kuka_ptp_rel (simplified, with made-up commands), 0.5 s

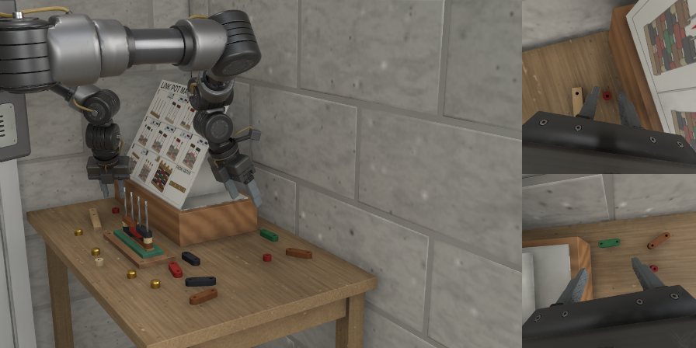R joints 93 25 -122 84 -53 -20 -14, 656 -267 121, 41 -13 -90, -29 -96 1, 79. L joints 83 5 -122 64 -61 -20 9, 660 180 58, 38 27 -88, 57 -82 0, 34. Torso joints 777. Camera -583 -1118 589, 81 53 -26, 54 -84 -1

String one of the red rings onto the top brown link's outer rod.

R: PTP_REL {A1 -8.69, A2 -6.33, A3 -0.89, A4 -23.67, A5 7.32, A6 5.64, A7 -7.68}
L: PTP_REL {A1 0.08, A2 0.08, A3 0.03, A4 0.25, A5 -0.08, A6 -0.09, A7 0.14}
